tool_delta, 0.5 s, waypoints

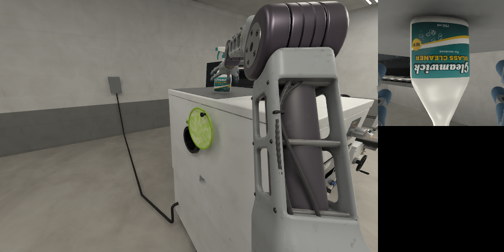R 211 7 857, 8 40 91, -100 1 9, 126, tips 18 -74 146, 18 74 147, -18 74 147, -18 -74 146. Base. Head -27 21. Camera 1640, 0 35 94, 100 0 0

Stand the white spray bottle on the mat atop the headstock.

R502500387500500501499t500501500i500500500m500500500r500500500 B500500500 E501500
